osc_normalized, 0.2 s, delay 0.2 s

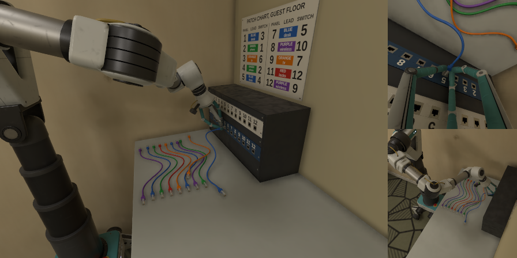R 706 56 923, 46 13 -88, -6 99 11, 6, tips 0 -21 198, 5 0 199, -2 0 199. Base. Camera 395 -685 1262, 22 89 -40, 96 -27 -6

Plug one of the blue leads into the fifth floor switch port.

[0.008, -0.001, 0.007, -0.004, -0.015, -0.026, 0.81, 0.000, 0.000, 0.000, 0.000, 0.000, 0.000, 0.000, 0.000, 0.000, 0.000, 0.000, 0.000]
